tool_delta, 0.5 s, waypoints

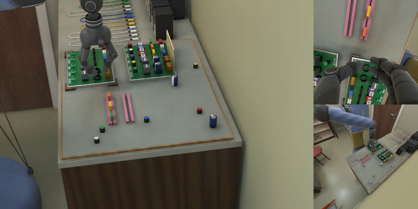R -239 1016 1623, 0 100 0, -95 0 -30, 20, tips 0 -22 176, 15 21 178, -15 21 178. Base. Camera 1112, -2 59 81, 100 3 0

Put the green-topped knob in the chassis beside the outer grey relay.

R693536501500501491501t500500500i500500500m500500500 B500500500
